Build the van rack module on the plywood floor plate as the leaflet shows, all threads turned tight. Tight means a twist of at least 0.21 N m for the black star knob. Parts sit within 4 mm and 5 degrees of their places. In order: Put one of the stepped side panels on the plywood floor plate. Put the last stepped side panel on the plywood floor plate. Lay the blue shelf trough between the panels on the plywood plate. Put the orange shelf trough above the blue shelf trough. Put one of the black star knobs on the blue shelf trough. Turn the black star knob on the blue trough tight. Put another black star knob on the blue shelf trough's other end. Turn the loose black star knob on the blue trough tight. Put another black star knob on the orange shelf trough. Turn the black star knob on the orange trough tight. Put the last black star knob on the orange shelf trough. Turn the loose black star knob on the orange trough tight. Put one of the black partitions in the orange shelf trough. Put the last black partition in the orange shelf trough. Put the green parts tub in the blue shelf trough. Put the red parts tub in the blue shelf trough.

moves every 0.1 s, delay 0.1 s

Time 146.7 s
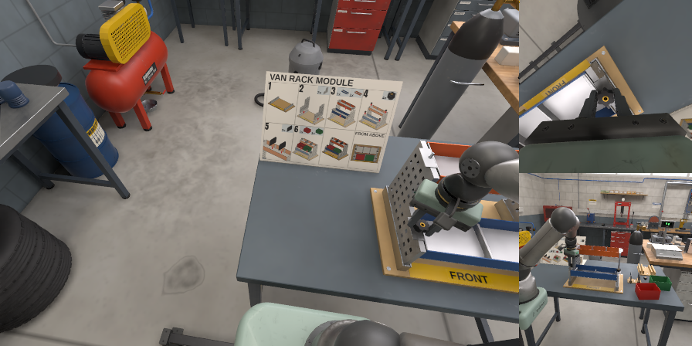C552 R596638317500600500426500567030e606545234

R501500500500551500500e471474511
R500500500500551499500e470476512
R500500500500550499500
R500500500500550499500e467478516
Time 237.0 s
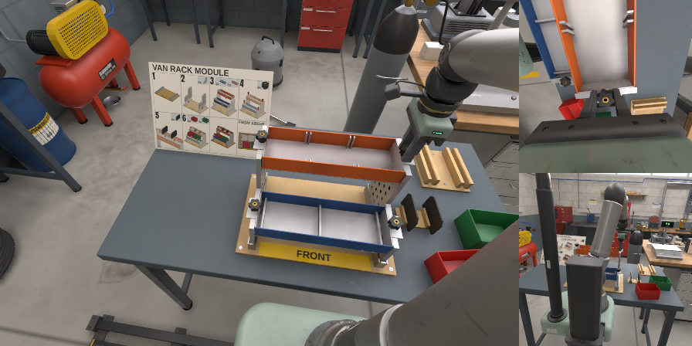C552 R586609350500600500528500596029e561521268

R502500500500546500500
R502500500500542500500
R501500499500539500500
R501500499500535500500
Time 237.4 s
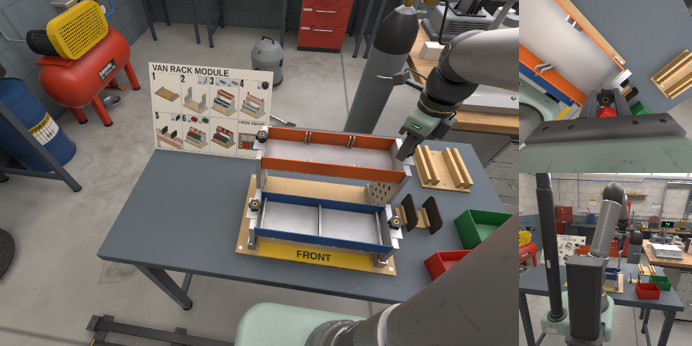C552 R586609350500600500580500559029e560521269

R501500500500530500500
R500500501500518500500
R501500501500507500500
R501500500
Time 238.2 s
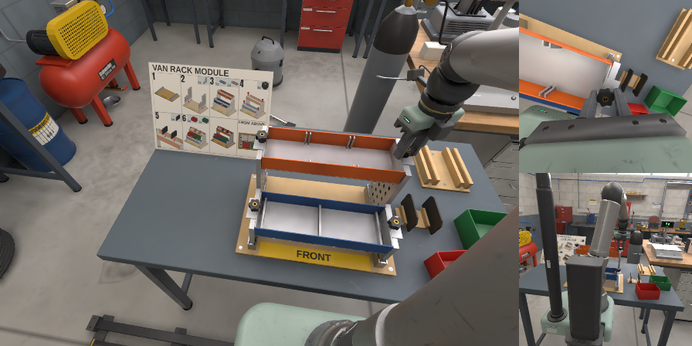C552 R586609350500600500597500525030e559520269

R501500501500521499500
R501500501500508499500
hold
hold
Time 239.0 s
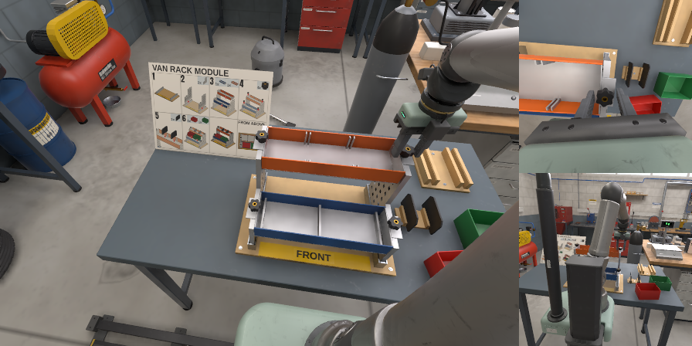C552 R586609350500600500600500501040e558520269

R500483500
R500472500
R500465500
R499468500
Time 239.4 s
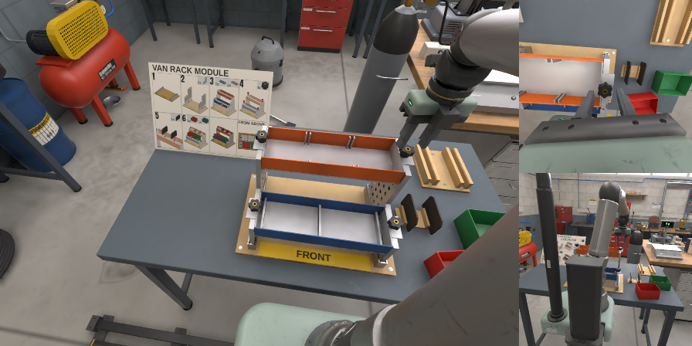C552 R586599350500600500600500501040e556520268

R500476500
R500488500
R500497500
hold
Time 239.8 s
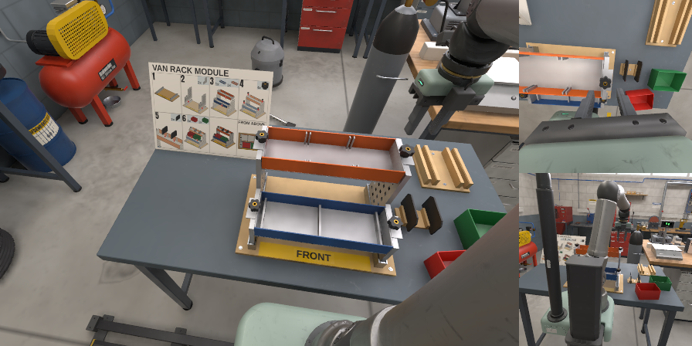C552 R586591350500600500600500501040e554519266

hold
B500501500
B500506500
B500515500
B500526500
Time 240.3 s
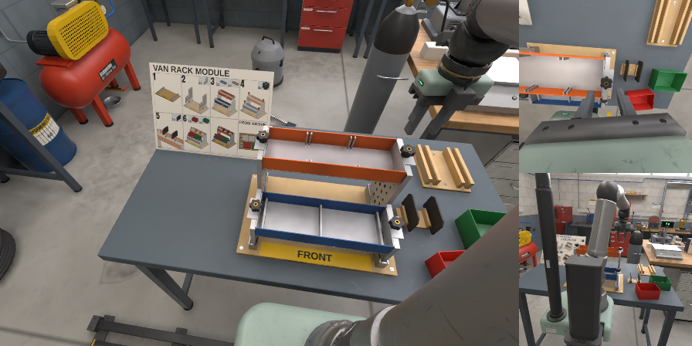C552 R586591350500600500600500501040e554519266

B500537500
B500545500
B500552500
B501558500
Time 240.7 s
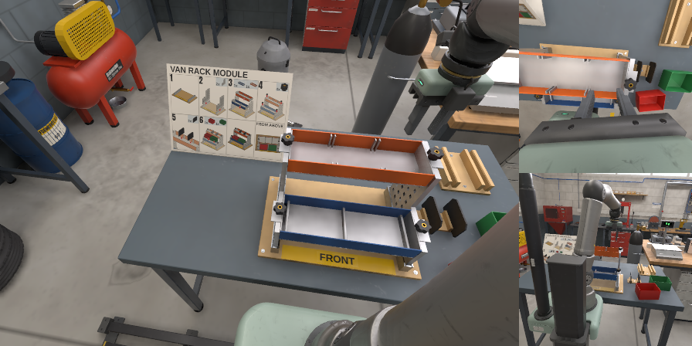C552 R586591350500600500600500501040e557519266

B501563500
B500566500
B500566500
B500564500
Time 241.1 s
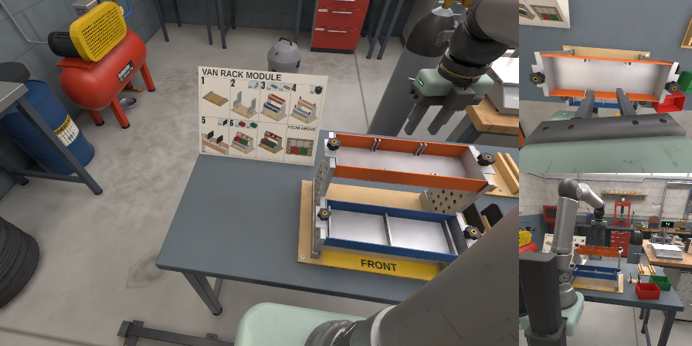C552 R586591350500600500600500501040e558519266

B500561500
B500557500
B500551500
B500543500
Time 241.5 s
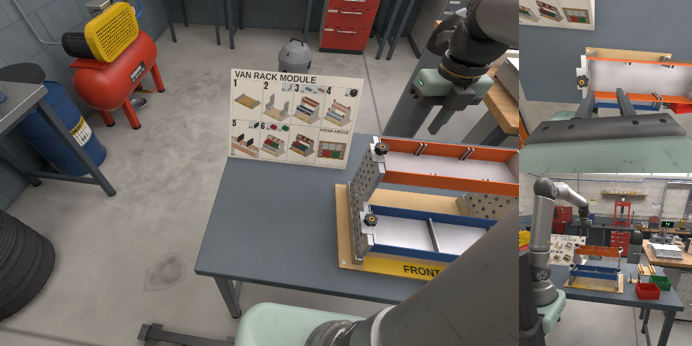C552 R586591350500600500600500501040e557519266

B500534500
B500524500
B500514500
hold
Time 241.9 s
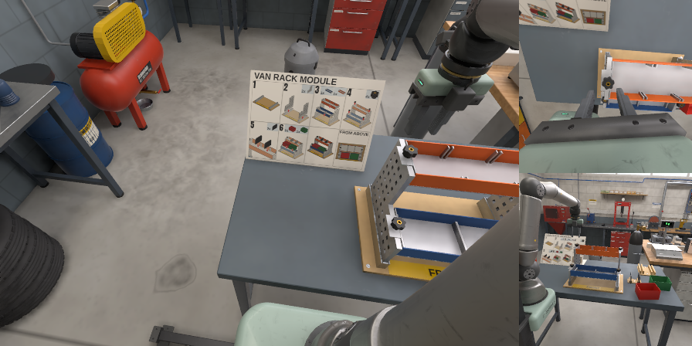C552 R586591350500600500600500501040e555519266

hold
hold
hold
hold
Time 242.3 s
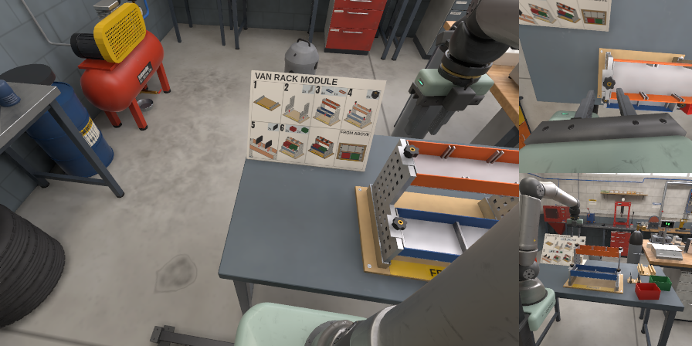C552 R586591350500600500600500501040e554519266

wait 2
R503500501
R509501504501500501500
R516503506503499502500
R524504508504499502500e518504505
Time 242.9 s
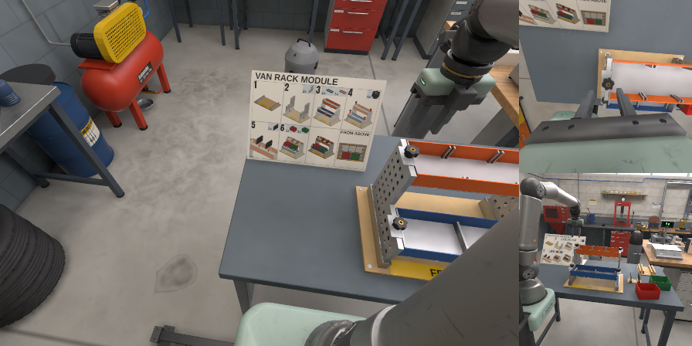C552 R588591351499600501600501501040e555519267

R531504509505499503500e525506505
R539505510506499503500e530508504
R546505509508500503500e534510502
R553504507510500504500e537511499
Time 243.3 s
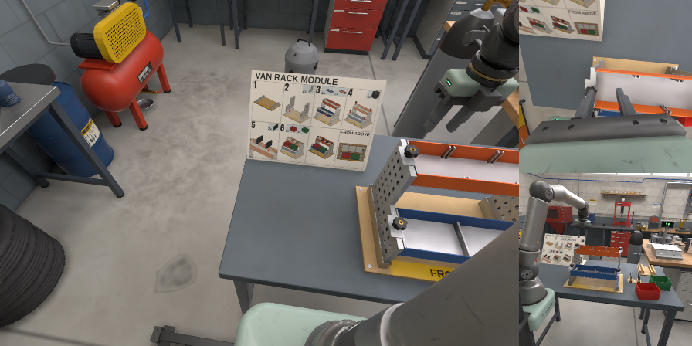C552 R601593355495600508600505503040e565522269

R559504503511500503500e540513494
R565503498513501502500e542516488
R570501492514502502500e542518482
R573498484515504501500e541520476
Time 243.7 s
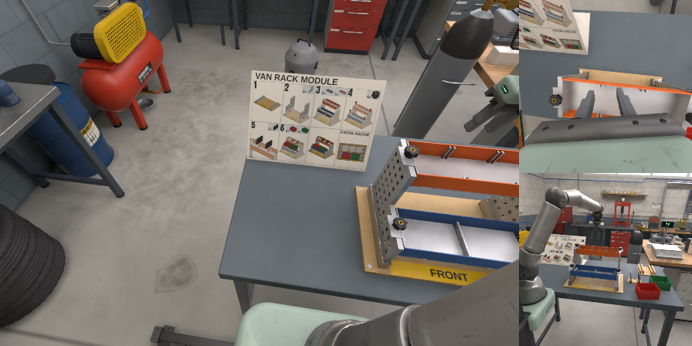C552 R627594356491597524600509503040e583528266

R573497478516505499500e537521471
R572495471516505498500e533521467
R570494465515506497500e530521465
R565494461514507496500e524521464
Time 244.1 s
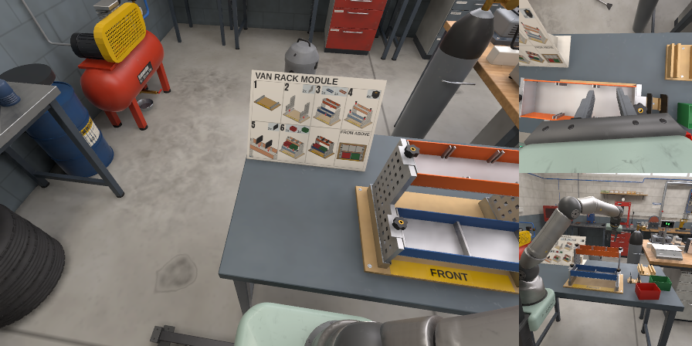C552 R659593346493588547600508499040e600537254

R558493458513507496500e519520466
R550493459511506496500e514517469
R542495463509506496500e511514473
R532496469507505496500e507512477
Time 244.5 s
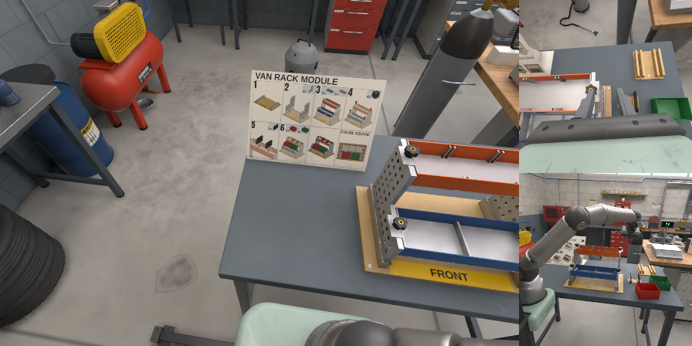C552 R685590328504578563599503490040e608546240

R522497477505504497500
R511498487503502498500
R504499496
R501500500
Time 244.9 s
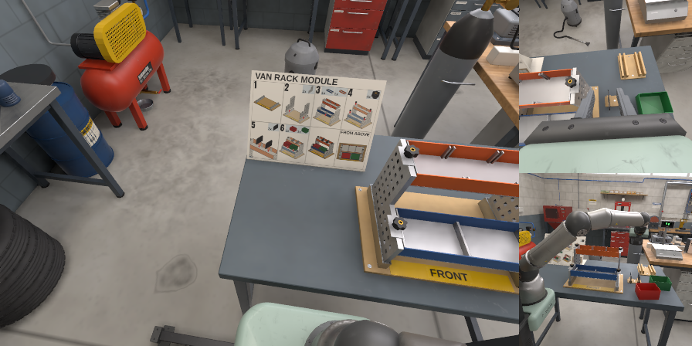C552 R695589317511572569599500485040e610550232

hold
hold
R499506500500500500490
R499514500
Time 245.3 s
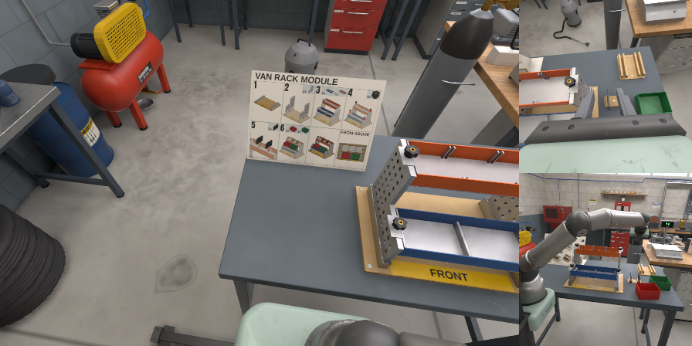C552 R696589317511572569599500485040e611550232

R500522500
R501528500
R500532500e506510493
R500532500e507511492
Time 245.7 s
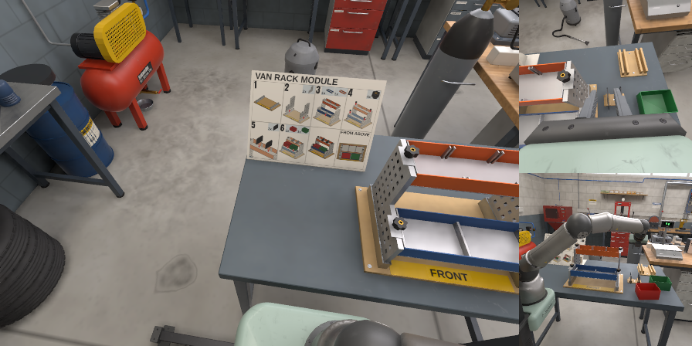C552 R696599317511572569599500484030e612552230

R500532500e506510494
R500533500e506510495
R500533500e507511495
R500532500e507511496
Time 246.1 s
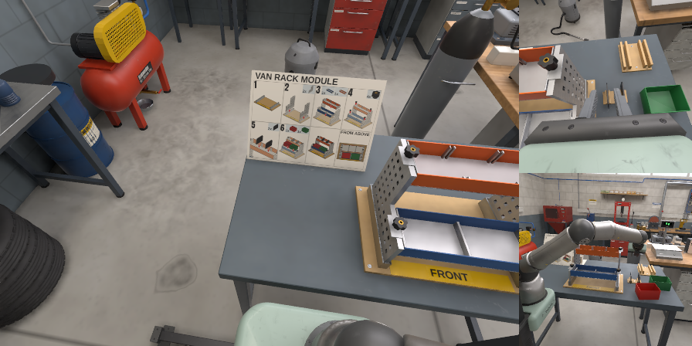C552 R696614317511572569599500485030e614556228

R500532500e507512496
R500533500e508514496
R500533500
R500532500
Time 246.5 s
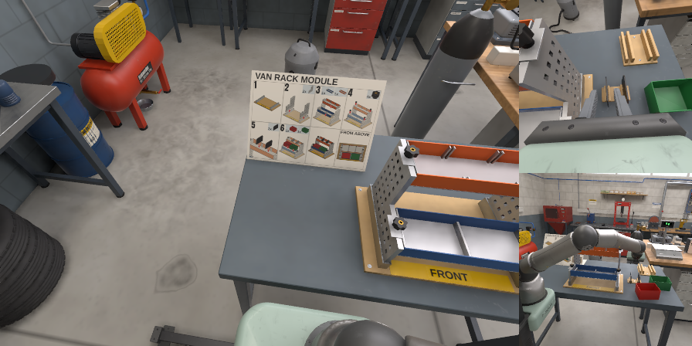C552 R696628317511572569599500484030e618562226

R500531503
R501529506
R501523509
R501518509
